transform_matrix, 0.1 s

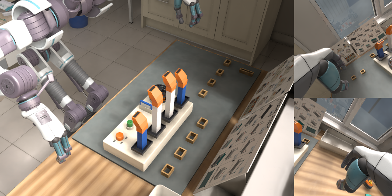R 641 -623 236, 0 0 -100, 97 -26 0, 45, tips 22 26 153, 30 90 155, 6 91 155. L 668 190 328, 14 -1 -99, -99 5 -14, 37, tips 22 -29 153, 34 -87 154, 9 -87 154. Base. Camera 1240 -1025 1077, -40 62 -68, 83 55 1
right matrix: 0.256 0.967 -0.004 0.641 0.967 -0.256 -0.002 -0.623 -0.003 -0.003 -1.000 0.236; gripper: 0.045; thumb: 0.022 0.026 0.153; index: 0.030 0.090 0.155; middle: 0.006 0.091 0.155
left matrix: -0.054 -0.989 0.138 0.668 -0.999 0.054 -0.008 0.190 0.001 -0.138 -0.990 0.328; gripper: 0.037; thumb: 0.022 -0.029 0.153; index: 0.034 -0.087 0.154; middle: 0.009 -0.087 0.154
base: 0.000 0.000 0.000

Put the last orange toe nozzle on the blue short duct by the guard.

right matrix: 0.256 0.967 -0.005 0.641 0.967 -0.256 -0.003 -0.623 -0.004 -0.004 -1.000 0.235; thumb: 0.021 0.026 0.153; index: 0.030 0.090 0.154
left matrix: -0.062 -0.994 0.089 0.647 -0.998 0.062 -0.007 0.242 0.001 -0.089 -0.996 0.313; gripper: 0.038; middle: 0.009 -0.088 0.154
